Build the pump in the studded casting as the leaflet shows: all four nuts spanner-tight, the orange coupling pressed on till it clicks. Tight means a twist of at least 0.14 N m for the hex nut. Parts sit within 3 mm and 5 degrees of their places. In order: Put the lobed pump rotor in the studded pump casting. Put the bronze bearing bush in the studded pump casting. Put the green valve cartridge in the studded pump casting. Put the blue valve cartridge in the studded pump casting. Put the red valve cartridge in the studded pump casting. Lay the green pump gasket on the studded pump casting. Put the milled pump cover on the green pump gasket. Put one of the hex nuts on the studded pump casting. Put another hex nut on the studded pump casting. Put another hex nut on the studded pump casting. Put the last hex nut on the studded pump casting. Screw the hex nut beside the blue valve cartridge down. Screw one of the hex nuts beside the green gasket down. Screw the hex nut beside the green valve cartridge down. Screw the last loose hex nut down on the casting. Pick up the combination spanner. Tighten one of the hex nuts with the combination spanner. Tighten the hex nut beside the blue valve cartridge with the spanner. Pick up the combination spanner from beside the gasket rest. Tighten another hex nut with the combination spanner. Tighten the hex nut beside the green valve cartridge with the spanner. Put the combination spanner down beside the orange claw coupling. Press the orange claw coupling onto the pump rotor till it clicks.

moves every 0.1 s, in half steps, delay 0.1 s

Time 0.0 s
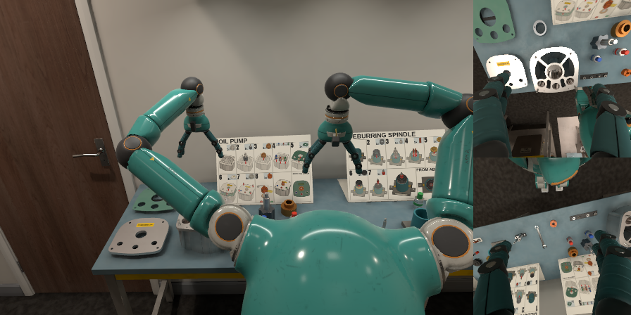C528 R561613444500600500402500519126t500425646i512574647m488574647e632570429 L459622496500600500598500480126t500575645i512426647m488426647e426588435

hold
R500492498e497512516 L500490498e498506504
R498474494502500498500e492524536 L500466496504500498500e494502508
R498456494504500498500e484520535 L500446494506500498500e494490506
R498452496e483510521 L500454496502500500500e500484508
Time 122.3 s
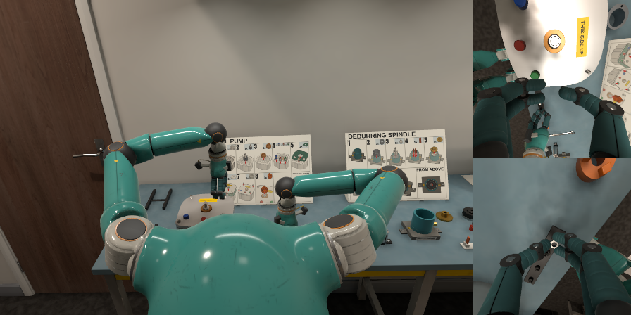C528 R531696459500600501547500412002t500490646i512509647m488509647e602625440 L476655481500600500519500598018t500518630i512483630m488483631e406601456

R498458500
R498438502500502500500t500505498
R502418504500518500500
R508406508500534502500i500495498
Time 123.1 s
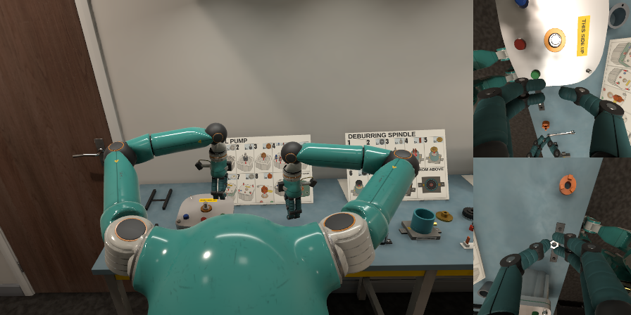C528 R537667467500600500513500401002t500490646i512508647m488509647e605610437 L477655480500600500519500598018t500518630i512483630m488483631e407601456

R561468578500550500500t500505498 L576520467
R561472580500550500500 L591524459500498500500
R561476578502548498500 L595526456
R558476574502544498500 L593526456500498500500
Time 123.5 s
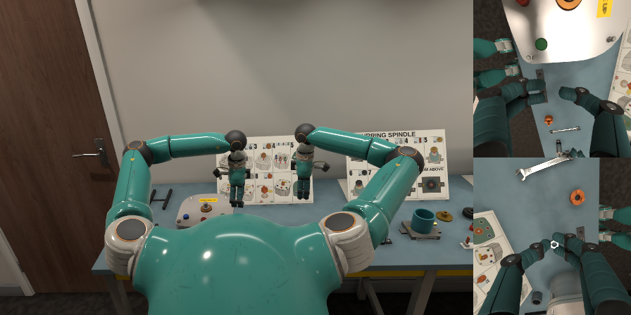C528 R550660484500600500476499403002t500490646i512508647m488509647e607607435 L494660473499600500519500598018t500518630i512483630m488483631e419602459

R552478565502538500500 L593526456498496500500
R545482557502530500500 L593530458
R534486542500516498500 L587542459500498498500
R522490531 L578558463502498498500
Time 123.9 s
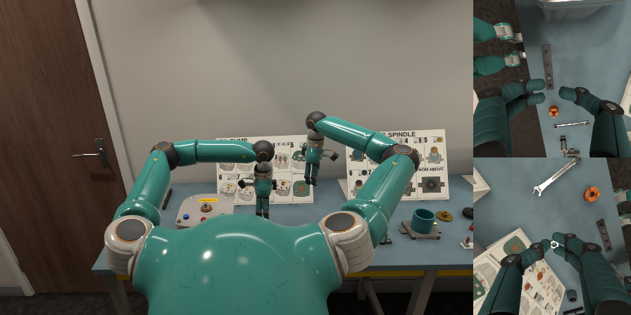C528 R561656498500600500452500412002t500490646i512508647m488509647e604606437 L515667463499600499517501599018t500518630i512483630m488483631e439605461

R513494519 L556576473500496498500
R508498508502500500500 L533590484
L514588493500498500500
L504576498
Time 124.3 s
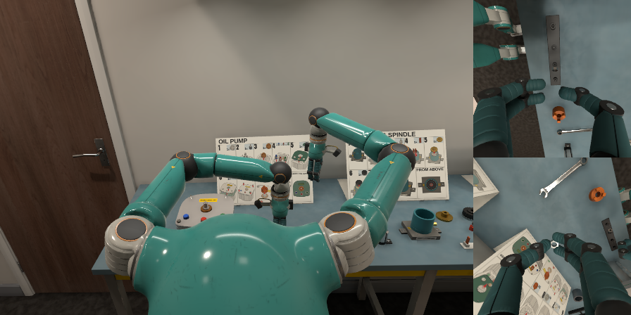C528 R564655502500600500451500413002t500490646i512508647m488509647e603606439 L526684458499600499515501599018t500518630i512483630m488483631e452614460

R500500500 L500560500
L500542500
L500524500
R500500500 L500514500
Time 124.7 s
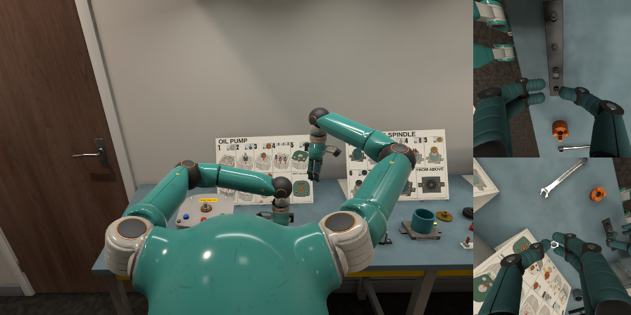C528 R564655502500600500451500413002t500490646i512508647m488509647e603606438 L526696458499600500514500599018t500518630i512483630m488483631e453622460

L500506500500498498500
hold
hold
hold
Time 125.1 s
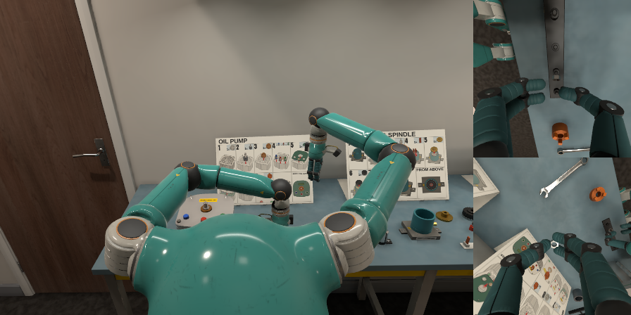C528 R564655502500600500451500413002t500490646i512508647m488509647e603606438 L526697458500600500514500599018t500518630i512483630m488483631e453623460

L500516508502502500500
L499532514502504500500
L500534508
L500526502
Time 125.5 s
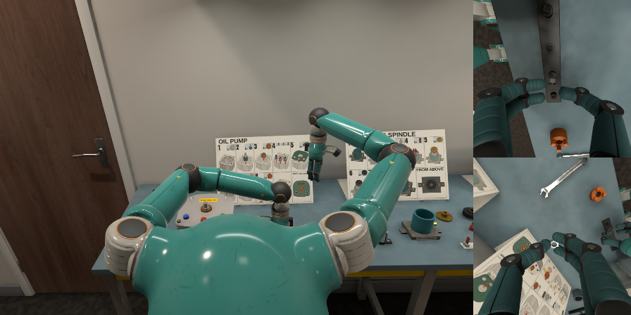C528 R564655502500600500451500413002t500490646i512508647m488509647e603606438 L526701460500600500515500599018t500518630i512483630m488483631e453625460

L500518502
L500514500
hold
hold
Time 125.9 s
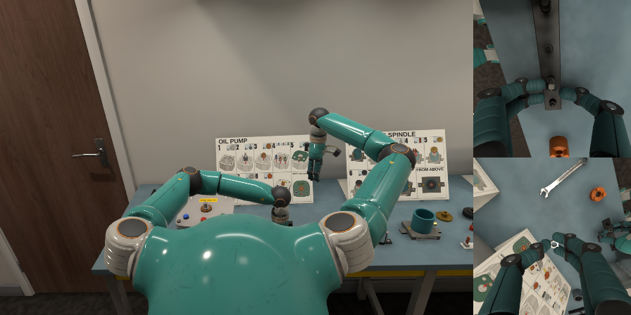C528 R564655502500600500451500413002t500490646i512508647m488509647e603606438 L526705460500600500515500599018t500518630i512483630m488483631e454627459

hold
Lt500494500i500505500m500505500
hold
Lm500505500
Lt500499500m500505500
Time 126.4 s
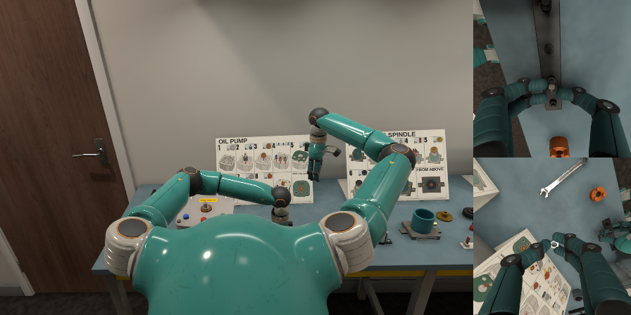C528 R564655502500600500451500413002t500490646i512508647m488509647e603606438 L526705460500600500515500599010t500513630i512486631m488486631e454628459

Lt500502500i500499500m500505500
Lm500505500
Lt500502500m500505500
Lt500499500i500501500m500500499
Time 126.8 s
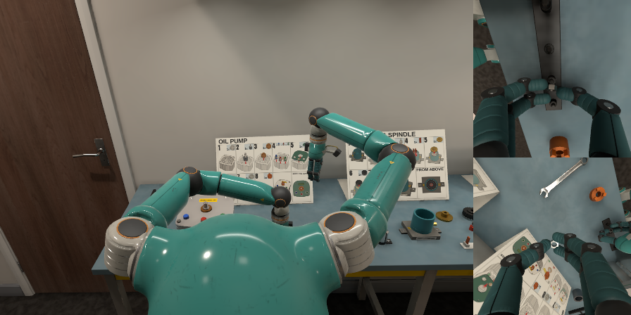C528 R564655502500600500451500413002t500490646i512508647m488509647e603606438 L526705460500600500515500599009t500515630i512486631m488492631e454627459

Lt500497499i500502499m500501499
Lt500496498i500504499m500501499
L500498500i500503499
L500494500i500503499
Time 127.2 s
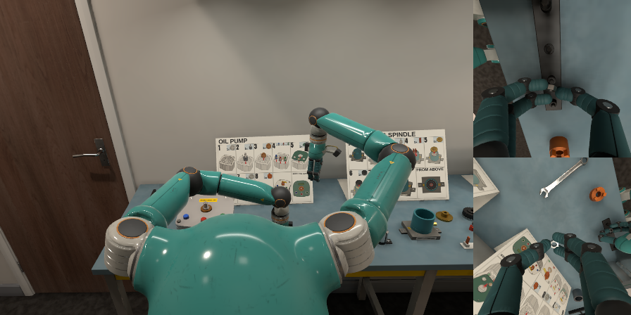C528 R564655502500600500451500413002t500490646i512508647m488509647e603606438 L526705460500600500515500599005t500512629i512487630m488493630e454628459

L500486502t500498500i500503499
L500480504m500501500
L501480516i500503499
L502488534i500504499
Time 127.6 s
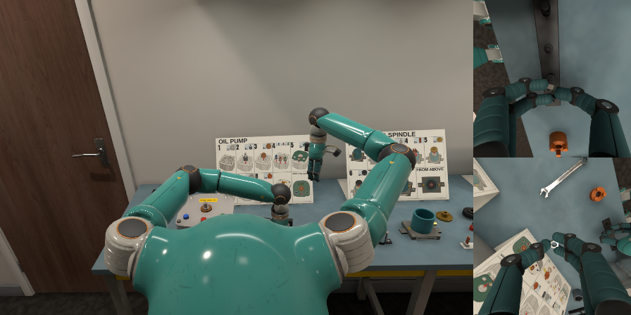C528 R564655502500600500451500413002t500490646i512508647m488509647e603606438 L526702460500600500515500599004t500512629i512487631m488494630e453626460

L501494544i500504498
L503498546m500501500
L503500548t500498500i500504498
L503504548t500498499
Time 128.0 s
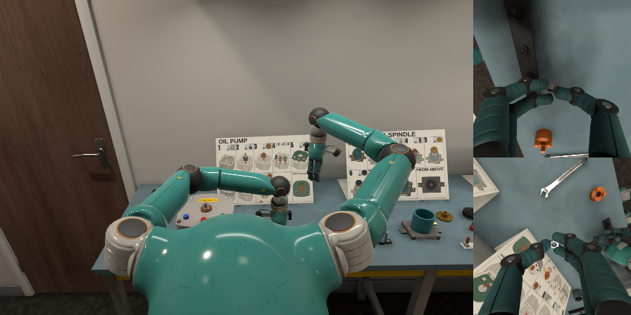C528 R564655502500600500451500413002t500490646i512508647m488509647e603606438 L526701470500600500515500599003t500512629i512487631m488495630e454626459

L502512538
L501522524
L499526510
L500520502
